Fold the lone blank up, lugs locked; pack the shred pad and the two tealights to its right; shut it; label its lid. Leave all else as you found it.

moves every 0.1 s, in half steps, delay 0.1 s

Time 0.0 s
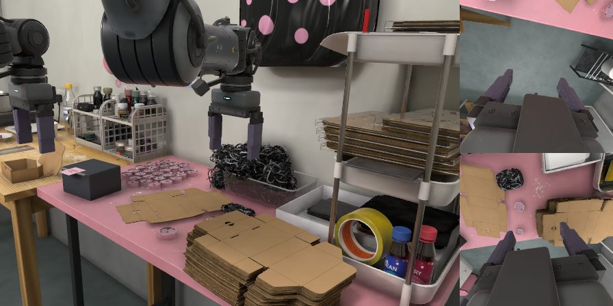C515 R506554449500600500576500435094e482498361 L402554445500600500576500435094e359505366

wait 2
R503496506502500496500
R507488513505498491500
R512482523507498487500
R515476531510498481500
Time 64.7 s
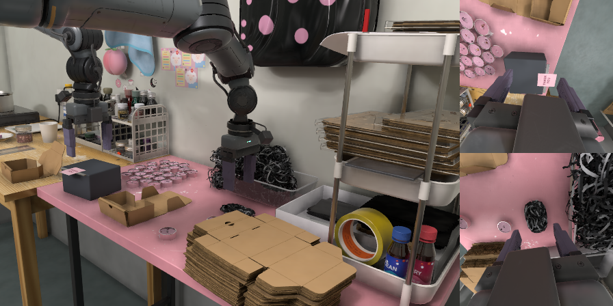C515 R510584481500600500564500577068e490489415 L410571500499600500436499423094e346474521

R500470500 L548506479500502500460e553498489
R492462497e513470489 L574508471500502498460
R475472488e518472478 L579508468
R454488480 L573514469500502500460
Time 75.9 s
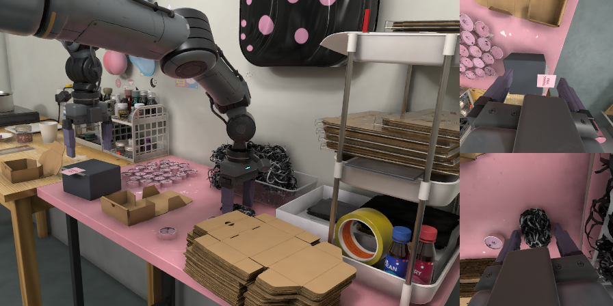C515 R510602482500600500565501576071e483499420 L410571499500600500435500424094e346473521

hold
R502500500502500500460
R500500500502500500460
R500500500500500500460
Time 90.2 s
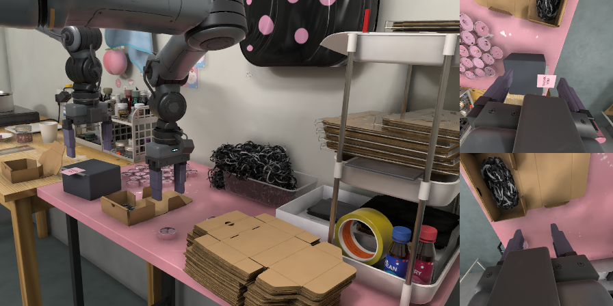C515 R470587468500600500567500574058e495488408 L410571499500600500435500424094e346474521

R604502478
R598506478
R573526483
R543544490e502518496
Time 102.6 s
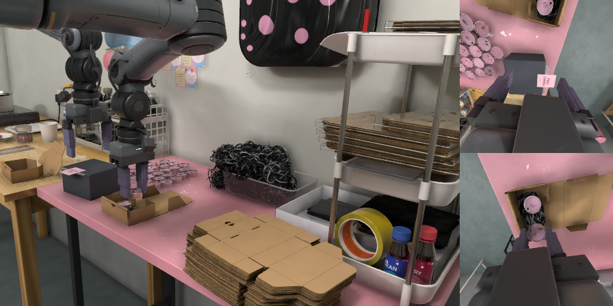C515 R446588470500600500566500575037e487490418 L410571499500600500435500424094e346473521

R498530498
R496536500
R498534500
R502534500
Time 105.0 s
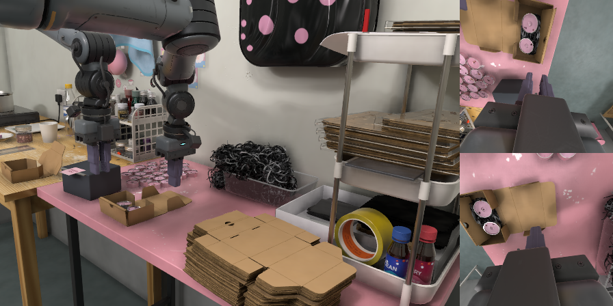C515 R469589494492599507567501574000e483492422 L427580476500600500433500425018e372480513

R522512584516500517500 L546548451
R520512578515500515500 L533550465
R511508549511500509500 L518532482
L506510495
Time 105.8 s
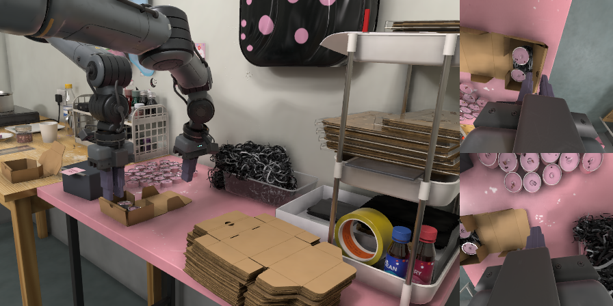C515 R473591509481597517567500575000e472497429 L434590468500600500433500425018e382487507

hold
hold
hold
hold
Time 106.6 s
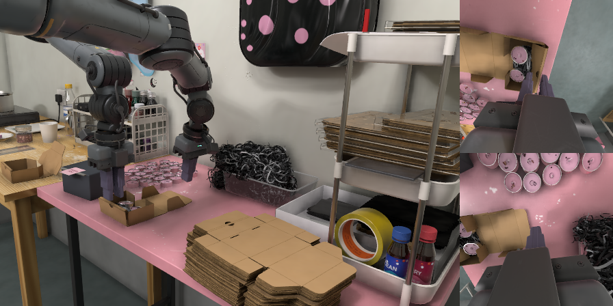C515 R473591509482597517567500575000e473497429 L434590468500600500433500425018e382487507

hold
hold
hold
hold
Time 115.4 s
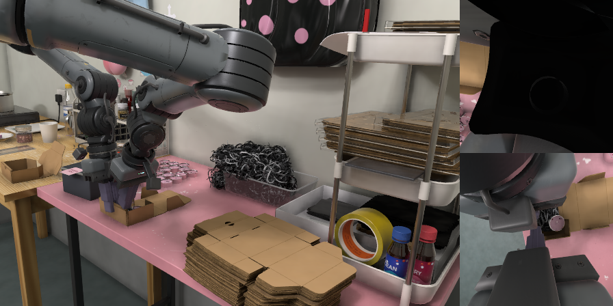C515 R442591461468590528567500574000e504508382 L434598467516598489433502425006e370495513

R502512500
hold
R500514496
R498512496
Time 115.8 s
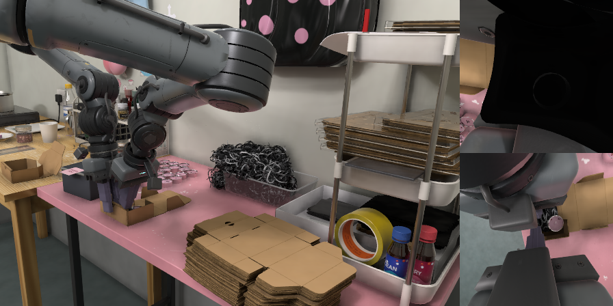C515 R443591462468590529567500574000e504508382 L434598468515598488433502425018e370495514

R498504496
R499496494
R507486493
R515480492
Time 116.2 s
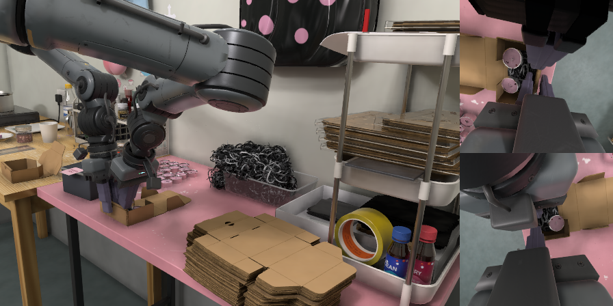C515 R443591461468591528567500574000e505508382 L434598467515598488433501425018e369496514

R512484495
Re502488502
hold
hold
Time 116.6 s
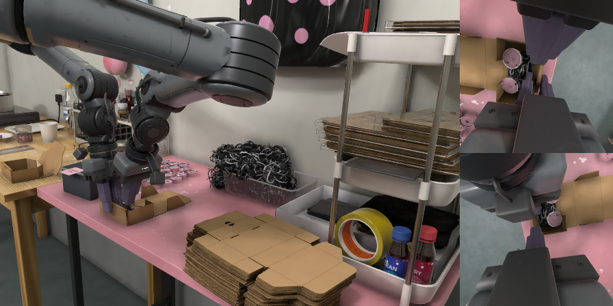C515 R445588460468591528567500574000e506505381 L434598467516598488433502425018e369495514

hold
hold
hold
hold
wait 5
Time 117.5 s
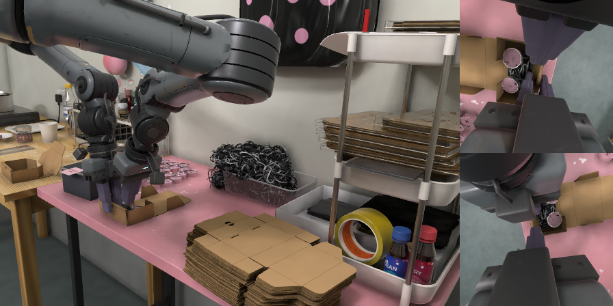C515 R445588460468591528567500575000e506505381 L434598467516598488433502425018e369495514

hold
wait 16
R494504503500498500500 L500500500502500498496
R487508507 L498500500506498495500
R486512505500498500500 L496502500506498495500
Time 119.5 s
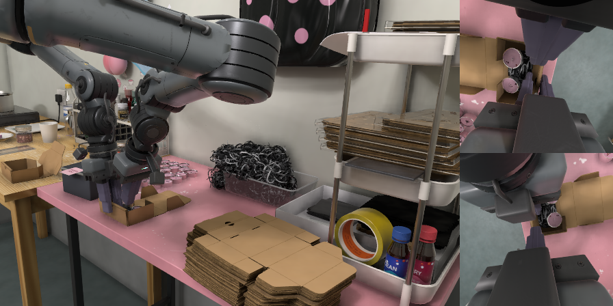C515 R444589460468591528566500575000e505505382 L434598467517598489434503425018e369495514

R492512503 L498502500504498498500
L500500500502500498500
hold
hold
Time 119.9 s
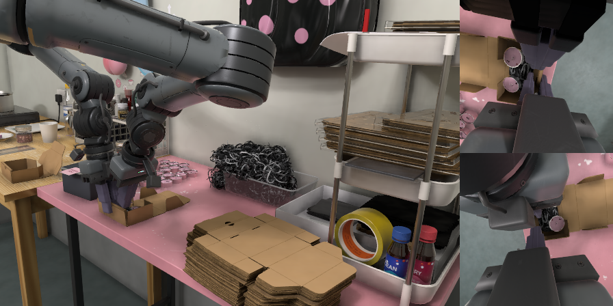C515 R442591461468591528566500575000e505506383 L433598467519598492434507425014e369496514

L502500500500500500493
L502500500500500500493
R500500500
hold
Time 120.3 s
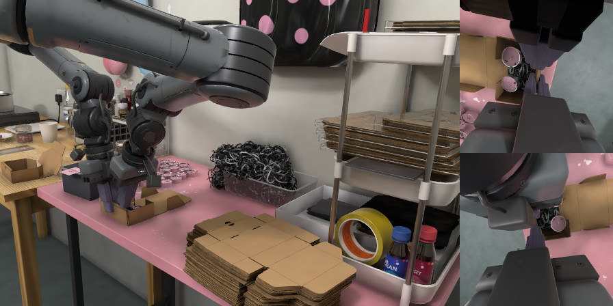C515 R442591461468591528566500575000e505506383 L434598467519598492434506425007e369496514

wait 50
R500504500
R500508500
R500510500
R500512500
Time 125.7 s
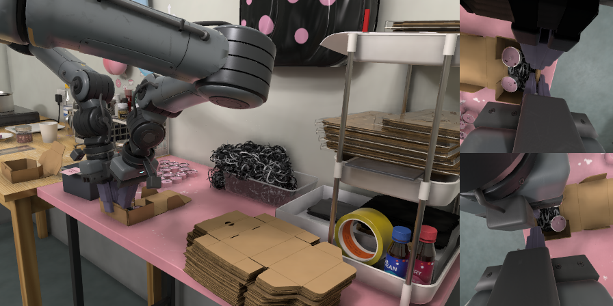C515 R442591461468591528566500575000e505507383 L434598467519598492434506425007e369496514

hold
hold
hold
L500500500502500500508
hold
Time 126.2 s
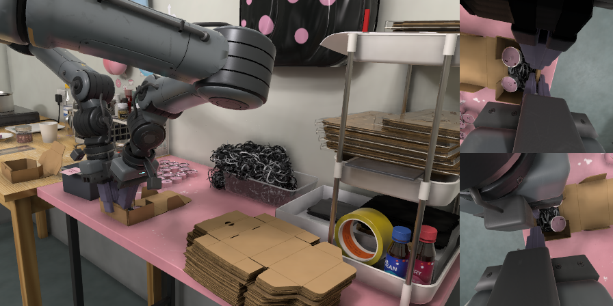C515 R442591461468591528566500576000e504507383 L434598467519598492434506425007e369496514

hold
hold
hold
hold
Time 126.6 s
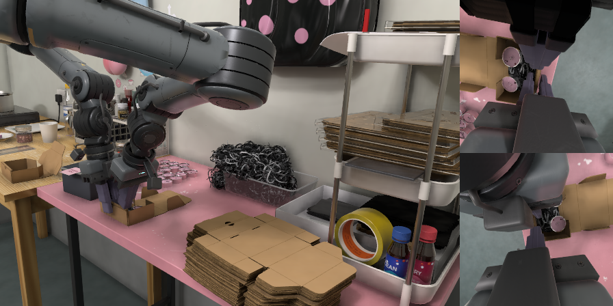C515 R442591461468591528566500575000e505507383 L434598467519598493434507425015e369496514

R498510498
R498512498
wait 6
L496500498
hold
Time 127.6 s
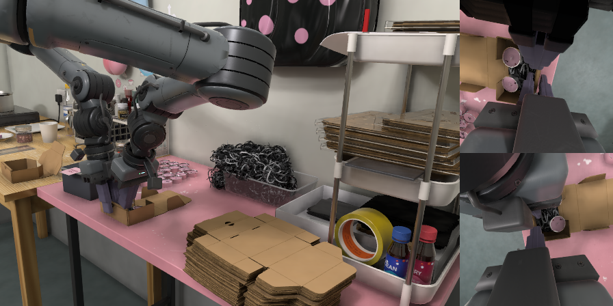C515 R443591462468591528566500575000e504507383 L434598467519598493434507425015e369496514

hold
hold
R498502496 L498500500502498498500
R498494496 L500500502504498496497
hold
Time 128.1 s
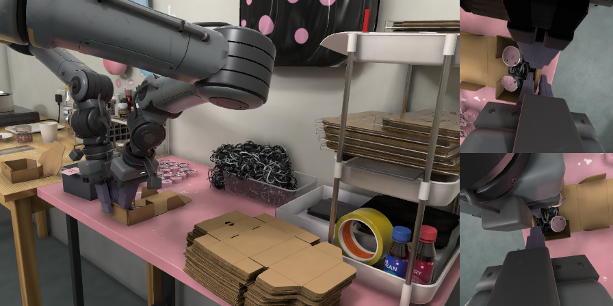C515 R442591461468591528566500575000e505507383 L433598468520598494435509425015e369496514

R500496500
hold
L500500500500500500497
L500500500500500500497
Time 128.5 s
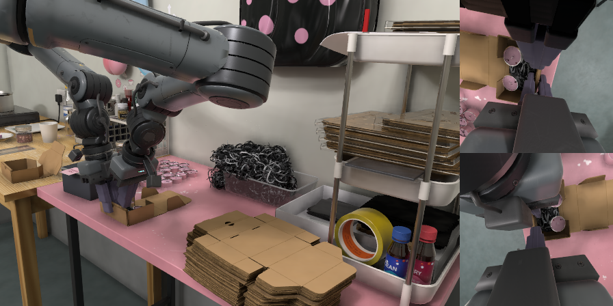C515 R442590461468591528566500575000e505507383 L434598468521598494435510425010e369496514

L500500500500500500497
hold
hold
R500504500
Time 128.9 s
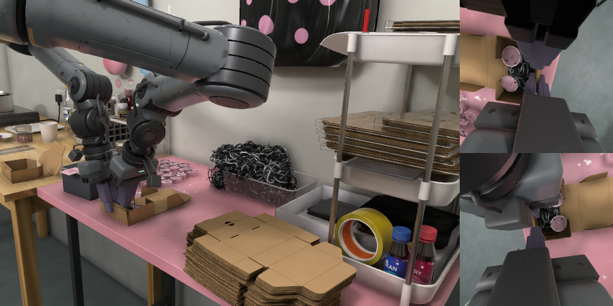C515 R442590461468591528566500575000e505507383 L434598468521598494435509425007e369496514

R500508500 L500500500500500500497
R500510500
R500512500 L500500500500500500509
hold
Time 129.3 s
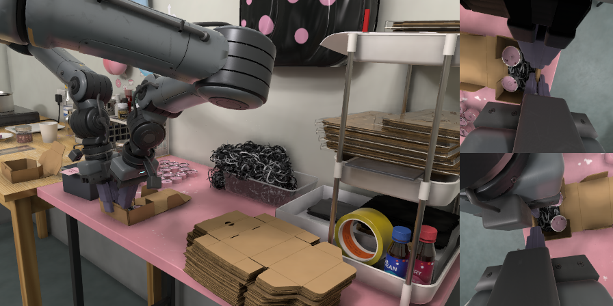C515 R442591461468591528566500576000e505507383 L434598468521598494435509425007e369496514

hold
hold
hold
hold
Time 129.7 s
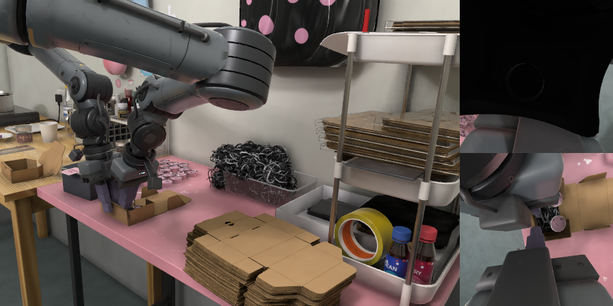C515 R443592462468591528566500575000e504507383 L434598468521598494435509425016e369496514

R498510498
hold
hold
R498500498
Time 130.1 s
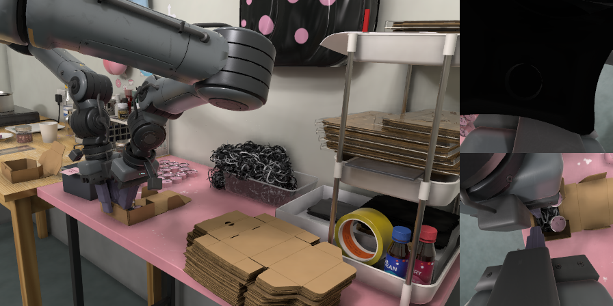C515 R443592462468591528566500576000e504507383 L434598468521598494435509425016e369496514

R504490502 L500502498500500500503
R525476510 L500500500500500504500
R550470519498498498500 L500500500501500506500
R568478540498498496500 L502500502503500506500
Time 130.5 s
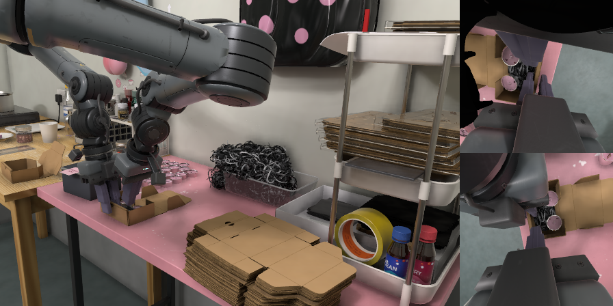C515 R446588463468591527565500576000e505506383 L433598468519598495435508425016e369496514

R572492561495500494500e492474541 L500500502503500508500
R568498576495500494500 L500500502501500508500
R564498582495500492500 L500500502501500506500
R554502585493500493500 L500500500503500506500
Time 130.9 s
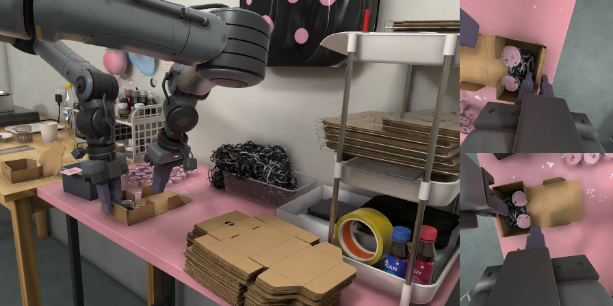C515 R461586477471593524565500576000e503501391 L434598468514599496434506425019e373495512

R543504590493500491500 L500500500503500508500
R531510591493502491500 L500500500501498508500
R523516590493502491500 L500500500501498506500
R516520581493500493500e407492599 L498500500503500506500
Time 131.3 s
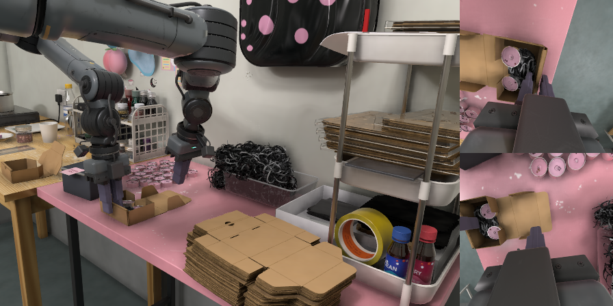C515 R471588499478596518565501576000e488498416 L434598468508600497435503424019e376495510

R509522571495500492500e398494592 L498500500501500506500
R508516558497500492500e406496569 L500500500500500504500
R505506530e449500535
hold
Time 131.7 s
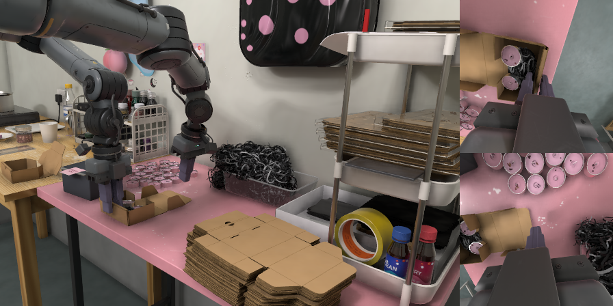C515 R472591510481597516565500576000e471497429 L434598468505600498435502424019e378494509

R504502498
hold
hold
hold
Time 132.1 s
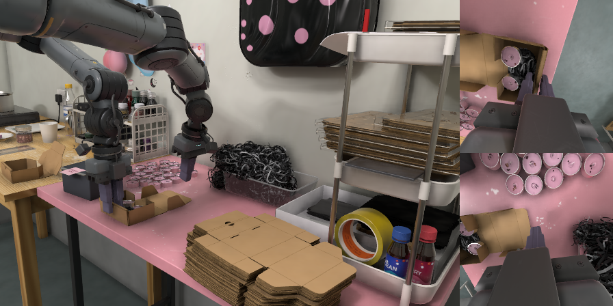C515 R472591510481597516565500576000e470498430 L434598468505600498435502424019e378494509

hold
R502502498 L502502500
hold
hold
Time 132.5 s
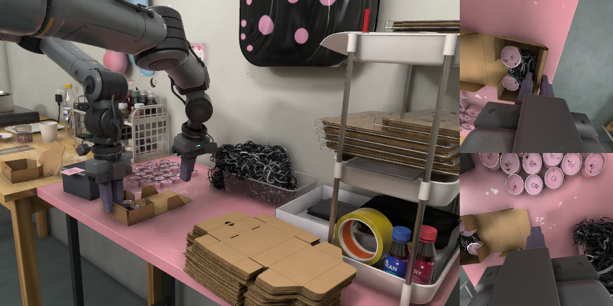C515 R472592510482597516565500576000e470498430 L434598468506600498435502424019e378494509

hold
L500498500503500506500
L502498498505500512493
hold
hold
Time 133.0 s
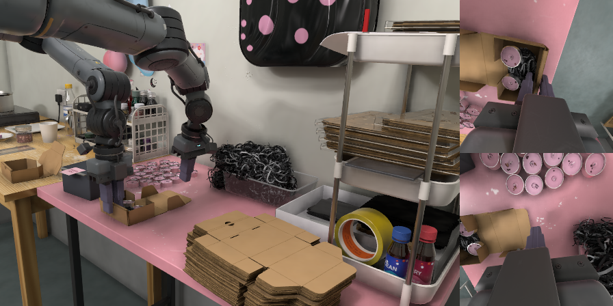C515 R472592510482597516565500576000e470498430 L434598468501600500435500424019e382494506

L496500502500500502500
L498500502500500502494
hold
hold
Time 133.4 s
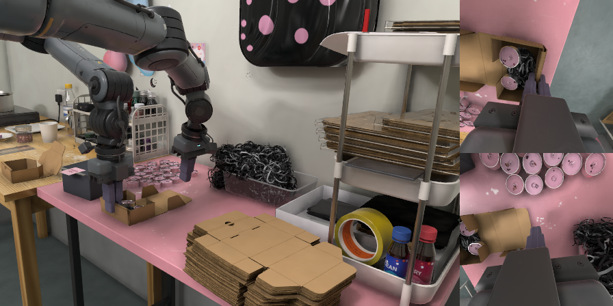C515 R472592510482597516565500576000e470498430 L434598468500600500435500424009e382494506

L500508500
L500516500500500500497
L500512498
hold
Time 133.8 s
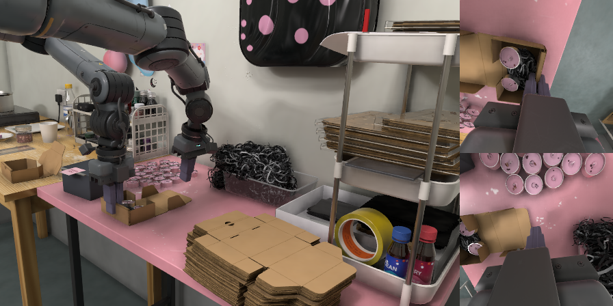C515 R472592510482597516565500576000e470498430 L434599468500600500435500424007e382495506

hold
L500510498500500500497
hold
hold
R500524500
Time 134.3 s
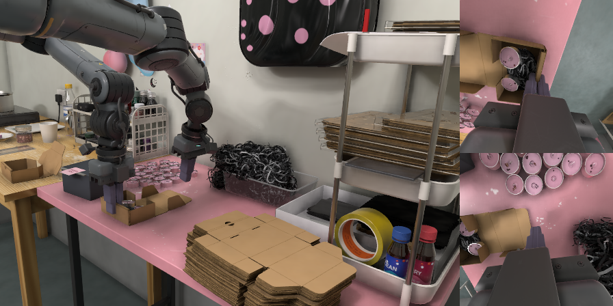C515 R472592510482597516565500576000e470498430 L434599468500600500435500424007e382495506

R500548502
R498550500
R500536498
R497522492
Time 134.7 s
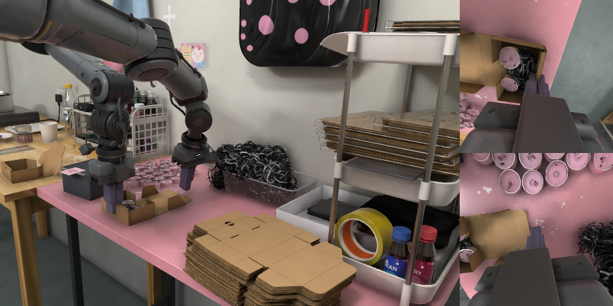C515 R472599511481597516565500576000e464503432 L434599468500600500435500424007e383495506

R493506489
R495494490
R495488494
R493486493
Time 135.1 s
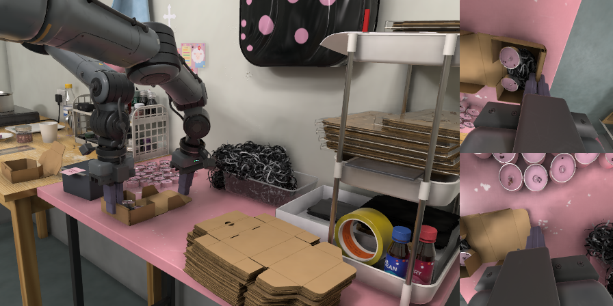C515 R471601509482597516565500576000e468503430 L434599468500600500435500424007e382495506

R491484489
R486486483
R484486479
R480486476
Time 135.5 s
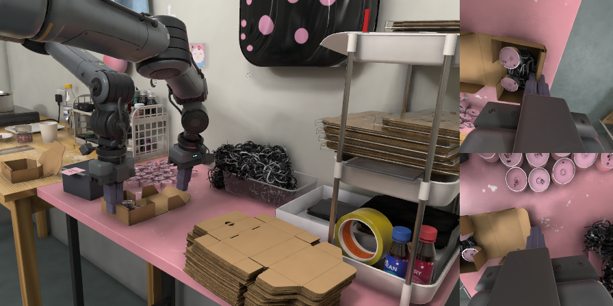C515 R470597507482597516565499576000e475500427 L434599468499600500435500424007e382495506

R477490472
R479492474
R482494478
R484502479
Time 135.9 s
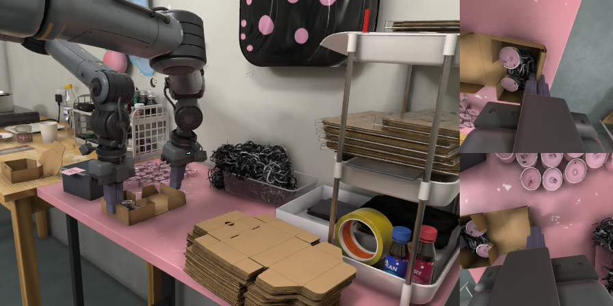C515 R466595503482597516565500576000e480499423 L434599468500600500435500424007e382495506

R486510483
R491516489
R495516494
R500510496
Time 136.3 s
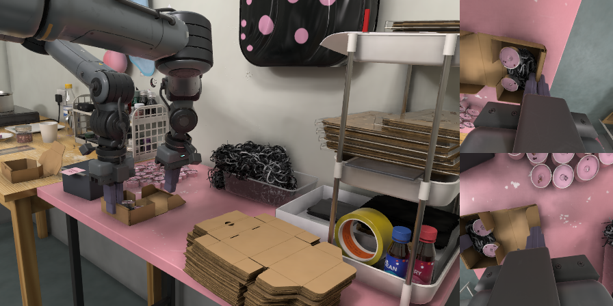C515 R463597500482597516565500576000e482500421 L434599468500600500435500424007e382495506

hold
hold
hold
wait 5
R502496500
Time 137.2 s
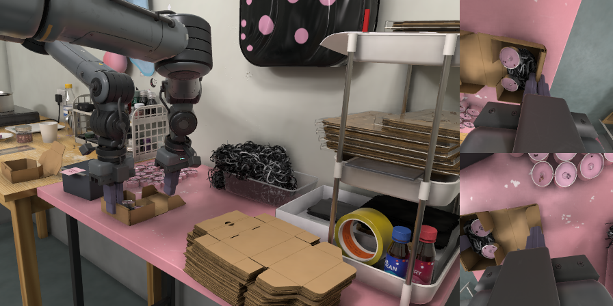C515 R463598499482597516565500576000e482501420 L434599468500600500435500424007e382495506

R507476507
R513460515
R511470513
R504490504
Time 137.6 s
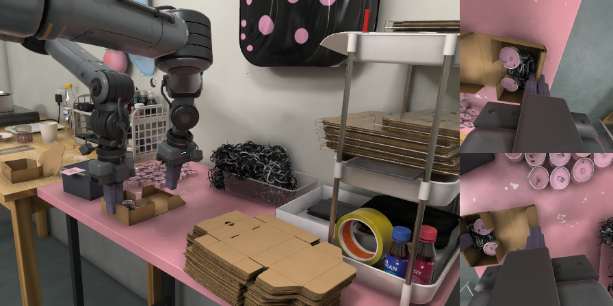C515 R464593501482597516565500576000e482498421 L434599468500600500435500424007e382495506

hold
hold
hold
hold
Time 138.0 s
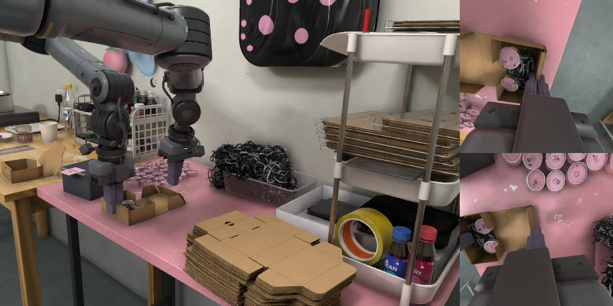C515 R465592502482597516565500576000e482498422 L434599468500600500435500424007e382495506

hold
hold
hold
hold
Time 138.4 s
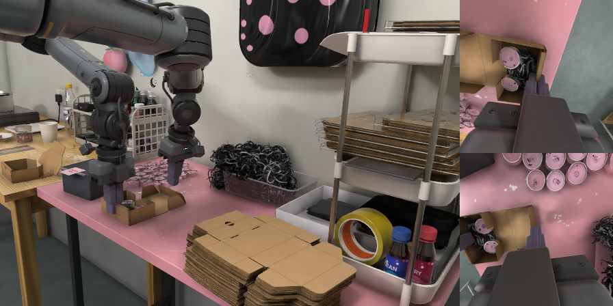C515 R465592502482597516565500576000e482498422 L434599468500600500435500424007e382495506

hold
hold
hold
hold
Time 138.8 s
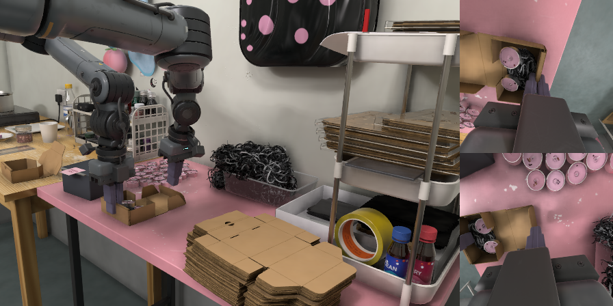C515 R465592502482597516565500576000e482498422 L434599468500600500435500424007e382495506

hold
hold
hold
hold
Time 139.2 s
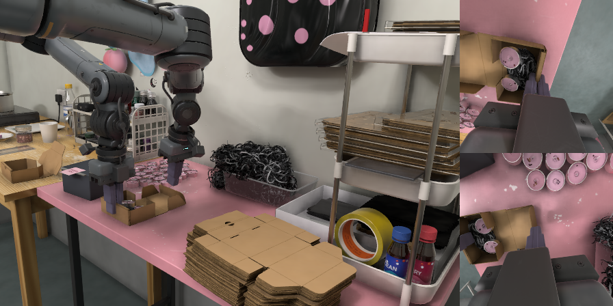C515 R465592502482597516565500576000e482498422 L434599468500600500435500424007e382495506

hold
hold
hold
hold
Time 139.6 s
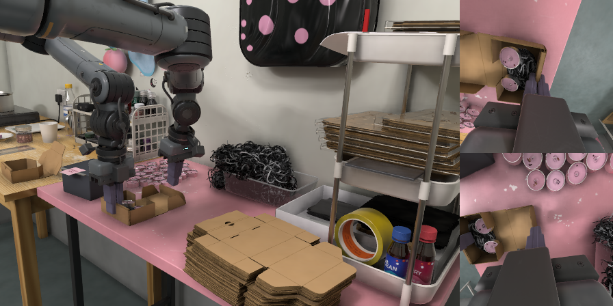C515 R465592502482597516565500576000e482498422 L434599468500600500435500424007e382495506

hold
hold
hold
hold
